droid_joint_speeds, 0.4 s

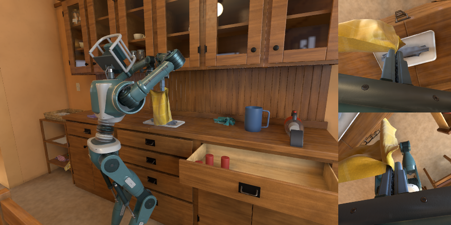R joints 134 29 -97 105 -50 95 78, 348 -84 508, 0 0 -100, -6 -100 0, 2. L joints 122 32 -84 104 122 -104 73, 363 95 508, 0 0 -100, 8 100 0, 2. Torso joints 438. Base. Camera -326 -1161 599, 55 81 -20, 83 -56 -3

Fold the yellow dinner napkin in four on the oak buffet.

[0.00, 0.02, 0.00, 0.01, 0.00, 0.00, -0.01, 1.00, 0.00, -0.02, 0.00, -0.01, 0.00, 0.00, 0.01, 1.00, 0.000, -0.020, 0.096, 0.169]
